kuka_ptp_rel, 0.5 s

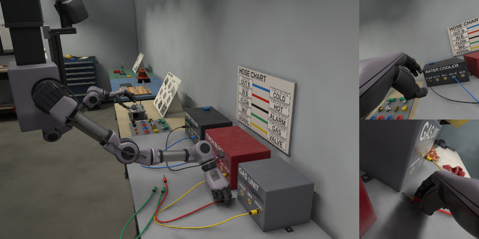R joints 40 13 42 -30 -74 101, 610 -526 15, 20 -6 -98, -14 -99 3, 15, tips 15 32 124, 22 61 125, 5 61 124, -11 40 66, -27 37 59. L joints -5 22 140 18 -55 30, 492 259 259, 58 -35 -73, -81 -12 -58, 41, tips 15 -19 124, 23 -75 125, 5 -74 125, -13 -75 122, -34 -75 109. Torso joints 505. Base. Camera -26 -1380 726, 43 84 -32, 88 -46 -3

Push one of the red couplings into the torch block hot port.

R: GRIP(0.0)
R: SET_thumb({thumb_x 1.5, thumb_y 18.8, thumb_z -7.6})
R: SET_index({index_x -1.5, index_y -8.4, index_z -3.4})
R: SET_middle({middle_x 0.0, middle_y -6.6, middle_z -3.7})
R: SET_ring({ring_x 0.0, ring_y 0.0, ring_z -3.6})
R: SET_little({little_x 0.0, little_y 0.0, little_z -2.5})
L: PTP_REL {A1 0.01, A2 -0.06, A3 0.01, A4 -0.01, A5 -0.03, A6 -0.04}
L: GRIP(40.9)
